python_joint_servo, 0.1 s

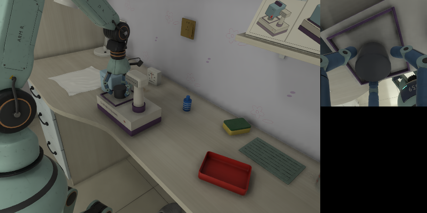R joints 9 10 116 3 43 154, 390 -63 101, 0 0 -100, -97 -26 0, 63, tips 0 -39 146, 34 20 147, -34 20 146. Torso joints 156. Base. Camera -313 -579 587, 76 35 -55, 44 -90 4
arm.servo_j([0.160, 0.167, 2.028, 0.050, 0.753, 2.686])
arm.gripper.move(0.063)
arm.move_thumb(0.000, -0.039, 0.146)
arm.move_index(0.034, 0.020, 0.147)
arm.move_middle(-0.034, 0.020, 0.146)
torso.move(0.156)
base.move(0.000, 0.000, 0.000)

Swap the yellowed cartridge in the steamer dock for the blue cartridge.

arm.servo_j([0.160, 0.167, 2.028, 0.050, 0.753, 2.703])
arm.gripper.move(0.056)
arm.move_thumb(0.000, -0.034, 0.146)
arm.move_index(0.029, 0.017, 0.147)
arm.move_middle(-0.029, 0.017, 0.146)
